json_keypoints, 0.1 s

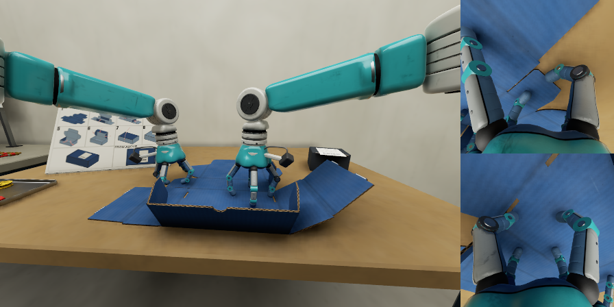R 526 -54 15, 0 1 -100, 8 100 1, 79, tips 0 -46 123, 46 0 123, 0 46 123, -48 0 123. L 602 167 2, 0 -10 -100, 9 99 -10, 34, tips 0 25 111, 96 0 109, 0 -23 111, -94 0 110. Base. Head 0 14. Camera 169 0 208, 97 0 -24, 0 -100 0
{"right": {"points": [526.7, -55.2, 135.2, 522.4, -103.8, 14.9, 530.5, -5.2, 15.5], "thumb": [0.0, -46.0, 122.6], "index": [45.7, 0.0, 123.3], "middle": [0.0, 46.4, 123.2], "ring": [-47.7, 0.0, 123.1]}, "left": {"points": [602.6, 178.8, 121.1, 604.6, 194.1, -0.9, 599.8, 140.3, 4.3], "thumb": [0.0, 24.7, 111.3], "index": [96.2, 0.0, 108.6], "middle": [0.0, -23.0, 111.3], "ring": [-94.4, 0.0, 110.2]}, "base": [0.0, 0.0, 0.000], "head": [0.001, 0.249]}

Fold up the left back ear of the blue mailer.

{"right": {"points": [528.2, -56.0, 122.7, 523.2, -104.9, 2.6, 531.3, -6.3, 2.9], "index": [47.6, 0.0, 124.3], "middle": [0.0, 46.0, 122.6], "ring": [-56.2, 0.0, 124.1]}, "left": {"points": [605.1, 183.4, 118.9, 606.0, 191.4, -3.8, 601.3, 138.9, 4.4], "thumb": [0.0, 23.6, 111.8], "index": [95.5, 0.0, 109.0], "middle": [0.0, -22.8, 111.5], "ring": [-96.6, 0.0, 108.0]}}
